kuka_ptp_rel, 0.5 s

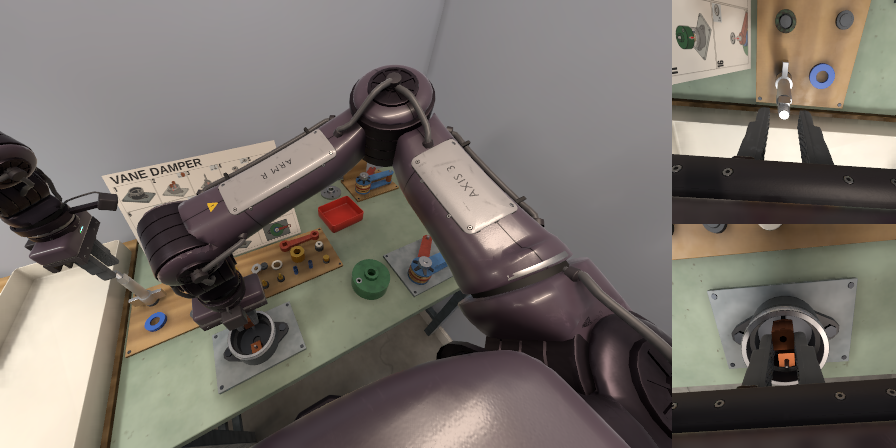R joints 110 3 -107 105 -70 16 11, 369 57 85, -1 0 -100, 1 -100 0, 19. L joints 127 32 -137 80 -71 34 -139, 569 284 162, 0 0 -100, -100 -1 0, 27. Torso joints 724. Base. Camera 129 -33 568, 62 -30 -73, -44 -90 0

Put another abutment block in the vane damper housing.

R: PTP_REL {A1 -1.18, A2 -0.35, A3 -0.99, A4 -0.34, A5 0.72, A6 -1.29, A7 -0.13}
R: GRIP(0.0)
